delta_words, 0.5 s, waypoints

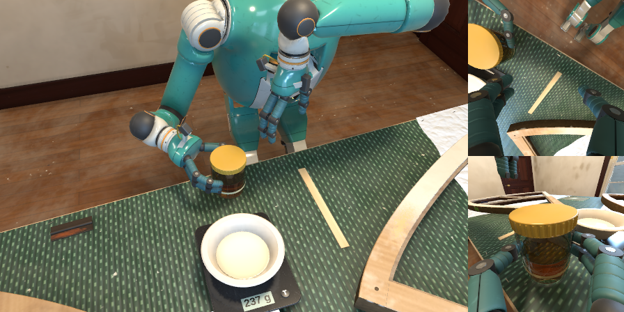R -24 638 582, 85 19 -49, -50 -1 -87, 71, tips 0 -45 145, 12 43 147, -12 43 147. L 109 532 638, 0 100 1, 69 -1 72, 104, tips 0 61 145, 12 -60 147, -12 -60 147. Camera 713, -1 71 71, 100 1 0

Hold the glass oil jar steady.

R right 99 down 2 away 37 ccw 14 close 15t500535491i500470494m500470494 L right 0 open 1t500500501i500500500m500500500
